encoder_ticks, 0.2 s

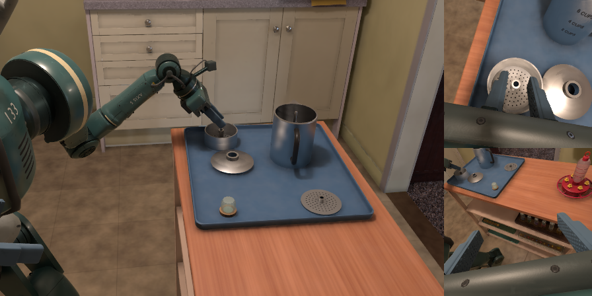R joints 54 57 -6 143 -74 80 11, 306 -127 312, 37 76 -53, 92 -39 7, 110. L joints -27 30 73 120 -130 88 -3, 234 633 77, 55 36 -75, 55 -83 0, 29. Torso joints 371. Camera 709 -419 705, -34 78 -53, 91 42 4
2661,2699,1977,3672,1211,2953,2169,110,1737,2390,2876,3415,567,3053,2019,29,371

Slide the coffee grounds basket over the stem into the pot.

2661,2699,1977,3672,1211,2953,2169,110,1737,2389,2875,3413,566,3051,2018,29,371
